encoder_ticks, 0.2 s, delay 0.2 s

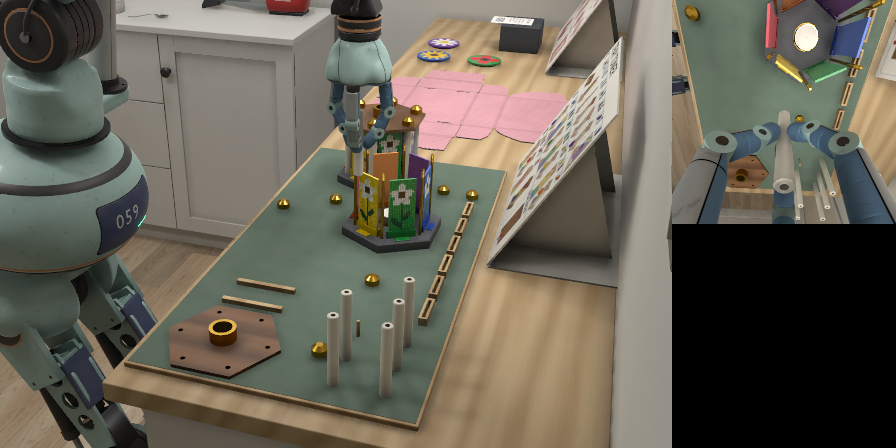R joints -4 18 107 -2 47 29, 456 26 200, 1 -1 -100, 91 -42 1, 8, tips 0 -12 146, 11 6 146, -11 6 147. Torso joints 286. Base. Camera 767 -1017 634, -28 84 -46, 95 32 0
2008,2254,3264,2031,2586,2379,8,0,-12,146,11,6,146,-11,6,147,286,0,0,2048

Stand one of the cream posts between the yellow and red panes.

1917,2233,3283,2028,2595,2540,0,0,-5,142,0,0,140,0,-1,140,286,0,0,2048
